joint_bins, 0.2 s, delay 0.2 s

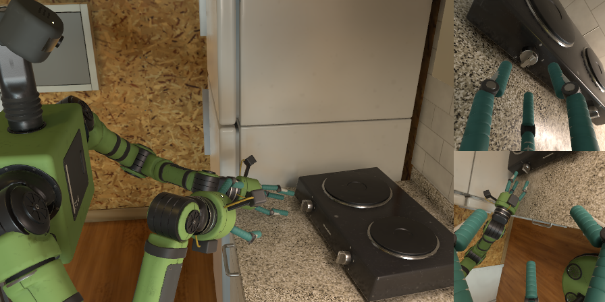R joints 28 31 -6 139 -112 87 26, 439 -85 232, 50 71 -49, 63 -69 -35, 102. L joints 28 40 -49 113 -15 -65 -38, 603 212 69, 93 11 -35, 36 -26 89, 52. Torso joints 748. Camera 352 -833 730, 8 90 -43, 100 -10 -1

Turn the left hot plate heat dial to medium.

128 128 128 128 128 128 128 255 133 119 127 102 118 146 134 129 128
